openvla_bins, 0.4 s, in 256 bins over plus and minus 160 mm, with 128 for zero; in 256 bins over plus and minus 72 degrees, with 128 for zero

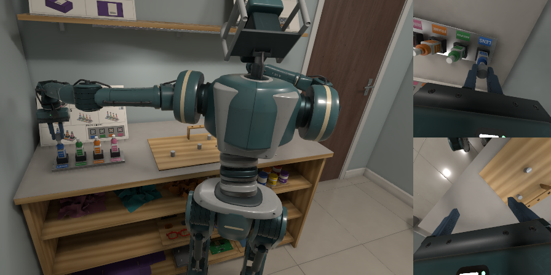R 197 -139 1228, -8 89 44, -98 -14 11, 110. L -638 -6 1077, -8 89 45, -93 10 -36, 22. Base. Camera 663, 8 -89 -44

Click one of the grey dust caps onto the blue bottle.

128 128 128 128 128 128 255 128 135 132 128 128 128 1 128 128 128
